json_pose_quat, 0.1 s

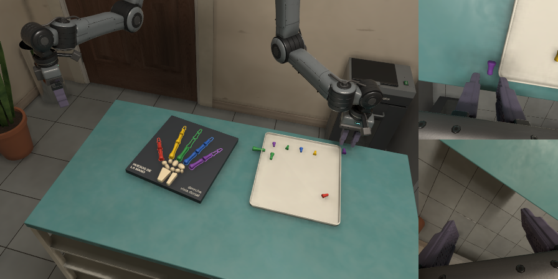R 583 -277 187, 0 1 -100, 52 85 0, 94. L 144 600 41, 0 0 -100, 26 -97 0, 27. Base. Camera 1099 608 892, -60 -36 -72, -51 86 0
{"right": {"position": [0.583, -0.277, 0.187], "rotation": [0.001, -0.270, -0.963, -0.003], "gripper": 0.094}, "left": {"position": [0.144, 0.600, 0.041], "rotation": [0.000, 0.992, 0.129, 0.001], "gripper": 0.027}, "base": [0.000, 0.000, 0.000]}

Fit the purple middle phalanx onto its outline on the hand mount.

{"right": {"position": [0.583, -0.276, 0.187]}, "left": {"position": [0.148, 0.602, 0.041], "rotation": [0.000, 0.992, 0.128, 0.000], "gripper": 0.000}}
